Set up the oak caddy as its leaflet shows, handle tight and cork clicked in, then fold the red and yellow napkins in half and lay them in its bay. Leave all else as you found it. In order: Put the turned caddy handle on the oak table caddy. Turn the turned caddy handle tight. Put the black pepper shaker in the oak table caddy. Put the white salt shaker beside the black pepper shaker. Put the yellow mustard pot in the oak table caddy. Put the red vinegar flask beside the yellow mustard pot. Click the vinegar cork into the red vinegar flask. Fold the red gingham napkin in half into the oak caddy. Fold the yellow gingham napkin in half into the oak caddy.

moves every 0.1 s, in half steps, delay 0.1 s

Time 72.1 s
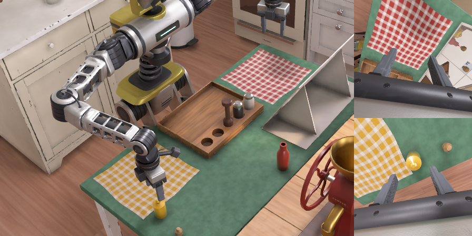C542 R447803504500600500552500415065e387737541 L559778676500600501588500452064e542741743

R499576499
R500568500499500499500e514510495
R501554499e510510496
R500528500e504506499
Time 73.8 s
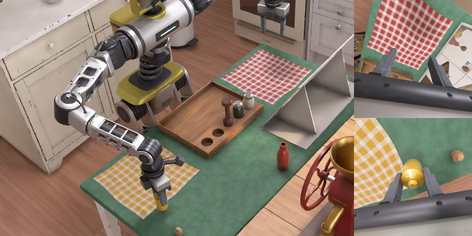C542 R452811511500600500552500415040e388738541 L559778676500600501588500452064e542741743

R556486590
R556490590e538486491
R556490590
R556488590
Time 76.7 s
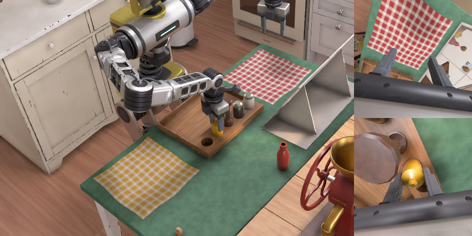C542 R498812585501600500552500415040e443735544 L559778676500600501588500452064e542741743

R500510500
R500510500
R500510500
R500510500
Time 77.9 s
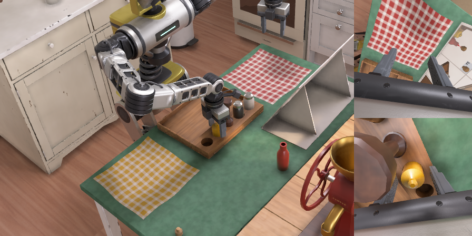C542 R498817585501600501552500415064e443738544 L559778676500600501588500452064e542741743

R500484500
R500456497
R504428490501502499500
R513412479503506494500
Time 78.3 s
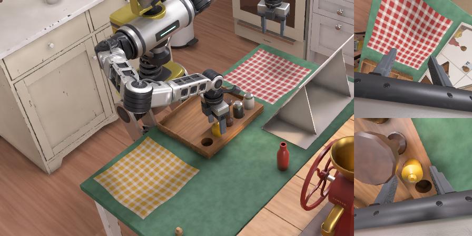C542 R498808584502600501552500414064e441733544 L559778676500600501588500452064e542741743

R532424461503514489500
R557458440506522480500e478488494
R575484428509526475500
R581494425508526473500
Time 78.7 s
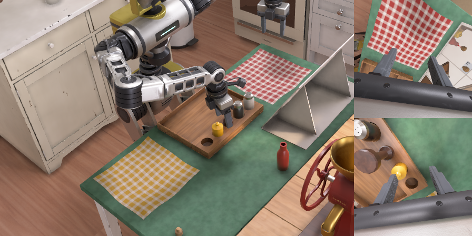C542 R509797573515599505539498408064e436730542 L559778676500600501588500452064e542741743

R584498428508528473500
R585498427506528472500
R585500427506528472500
R585498427506528472500
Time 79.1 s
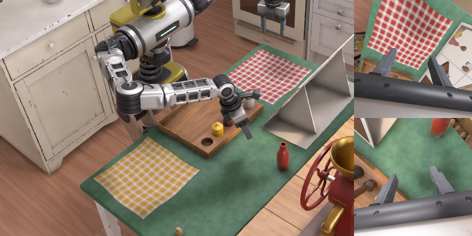C542 R527796557536593505518498402064e437736542 L559778676500600501588500452064e542741743

R576498435506524475500
R561498448506520480500
R539500466503514486500e514506506
R519500485
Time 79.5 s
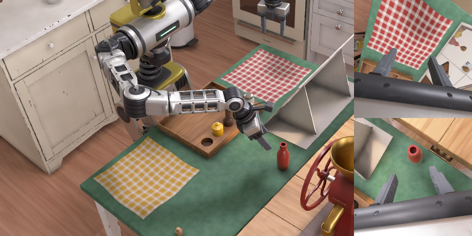C542 R540796545549587502503501400064e441739543 L559778676500600501588500452064e542741743

hold
hold
hold
R510520502
R520538503
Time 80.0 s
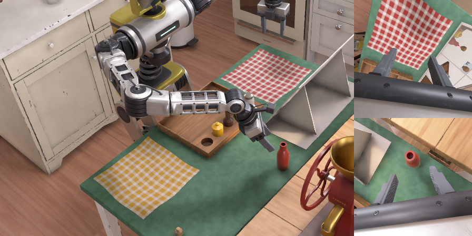C542 R541796545550587502503500400064e443740544 L559778676500600501588500452064e542741743

R530554505
R534558504
R534560504
R532554502
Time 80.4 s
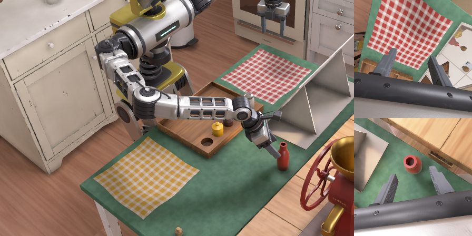C542 R547808546550587502503500400064e450747548 L559778676500600501588500452064e542741743

R527546502
R520536500
R511518500
hold
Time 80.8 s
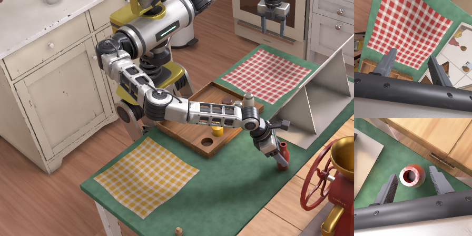C542 R553817546550587502503500400064e456753553 L559778676500600501588500452064e542741743

hold
hold
R501500499500500500468
hold
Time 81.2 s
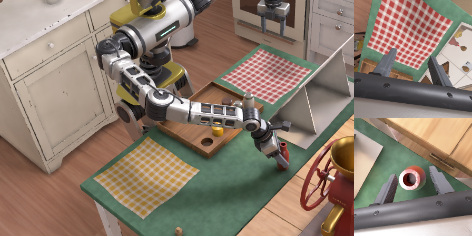C542 R553817546550587502503500400046e456753553 L559778676500600501588500452064e542741743

R500502500
R499502501
R497498503
R491478505
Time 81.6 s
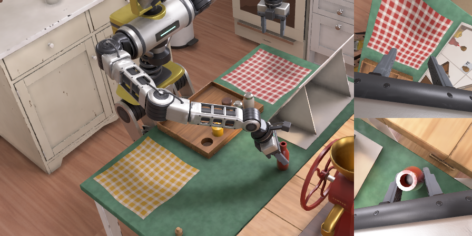C542 R553817546550587502503500400040e455752552 L559778676500600501588500452064e542741743

R481456507500498500490
R454452519499494499500
R427464534500492500500 L500500500
R411476540500490500500
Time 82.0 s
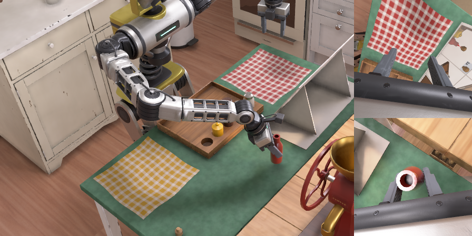C542 R543809550550586503506499400040e445746545 L559778676500600501588500452064e542741743

R407482542501488501500
R406486543503488500500
R406486543500488500500e421478478 Le501500501
R407486545500490500500
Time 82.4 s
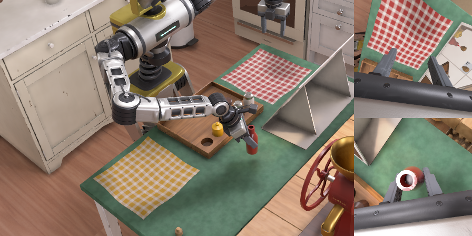C542 R523805559550586507515499401040e427741539 L559778676500600501588500452064e542741743

R408484543501490501500
R407486542501488501500
R407486542500488500500
R407492542500488500500
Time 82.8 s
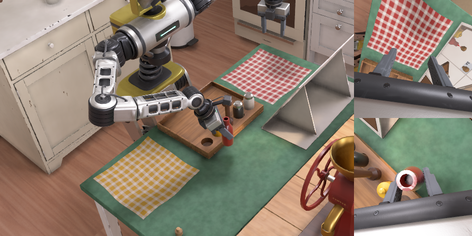C542 R503802569549586511523499403040e410739537 L559778676500600501588500452064e542741743

R414498541501490501500e428498505
R439516528501492501500e453504506
R469532516e480512502
R489530505
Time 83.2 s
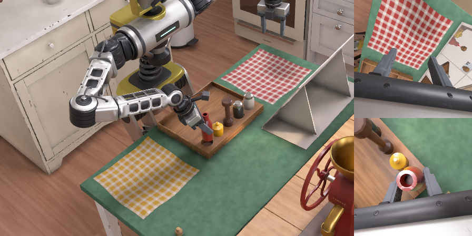C542 R490805575548586514528500404040e399741538 L559778676500600501588500452064e542741743

R497518500
hold
hold
hold
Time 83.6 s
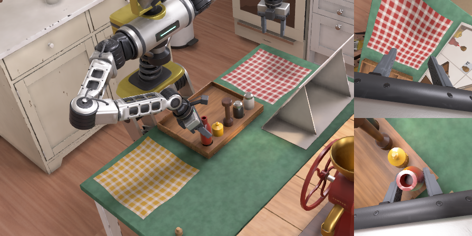C542 R489808575548587514528500404040e399742538 L559778676500600501588500452064e542741743

R500500500
R501502499
R501506499499500499500
R501508499
R500508500
R500510500
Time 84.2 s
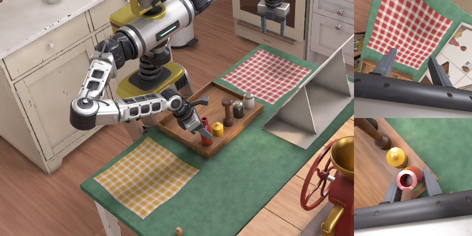C542 R490809575549586514528499404040e400743538 L559778676500600501588500452064e542741743

R500510500
R500510500
R500508500
R500510500
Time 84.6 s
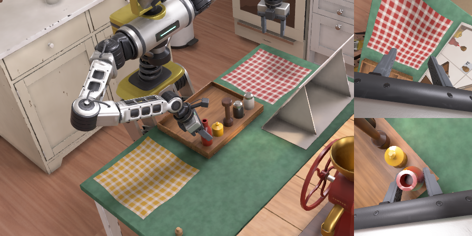C542 R490811575549586514528499404040e400744538 L559778676500600501588500452064e542741743

R500510500
R499510499
R499508499
R500510500
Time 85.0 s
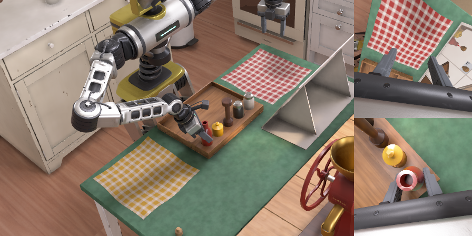C542 R489814575549586514528499404040e400745538 L559778676500600501588500452064e542741743

R500508500
hold
hold
R500500500
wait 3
